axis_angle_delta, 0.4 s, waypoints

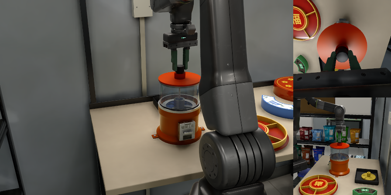R 296 -424 1072, 0 0 -100, 74 68 0, 31. Camera 35 536 1364, 35 -86 -38, -93 -37 -3

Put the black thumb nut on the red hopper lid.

position: 0.1 -0.1 -0.2; rotation: -0.01 -0.01 -1.00 52.4; gripper: 0.0
